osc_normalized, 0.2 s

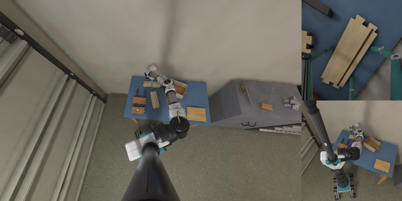R 691 -321 12, 0 0 -100, 88 -47 0, 135, tips 0 -74 200, 64 37 199, -64 37 199. Base. Camera 29 -30 1224, 33 -13 -93, -38 -92 0

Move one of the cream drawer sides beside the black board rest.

[0.000, 0.000, 0.000, 0.000, 0.000, 0.000, -0.43, 0.000, 0.025, 0.001, -0.031, -0.015, 0.001, 0.030, -0.016, 0.001, 0.000, 0.000, 0.000]
